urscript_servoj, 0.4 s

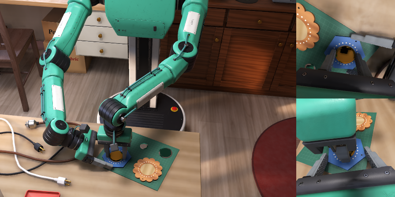R joints 65 12 -58 38 113 -75 95, 771 -27 19, -8 85 -53, 100 9 -1, 91. L joints 80 -4 -83 34 78 -86 38, 770 -6 24, -1 0 -100, 1 -100 0, 49. Torso joints 551. Camera 1494 163 919, -76 -6 -65, -10 99 2
servoj([1.1346, 0.2063, -1.0156, 0.6615, 1.9723, -1.3053, 1.6521]) # right
rq_move(44) # right
servoj([1.3988, -0.0652, -1.4464, 0.5929, 1.3658, -1.5063, 0.6618]) # left
rq_move(141) # left
set_torso([0.551])

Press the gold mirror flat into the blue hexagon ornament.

servoj([1.1348, 0.2057, -1.0154, 0.6593, 1.9726, -1.3061, 1.6512]) # right
rq_move(58) # right
servoj([1.3930, -0.0695, -1.4472, 0.5865, 1.3609, -1.5001, 0.6596]) # left
rq_move(107) # left
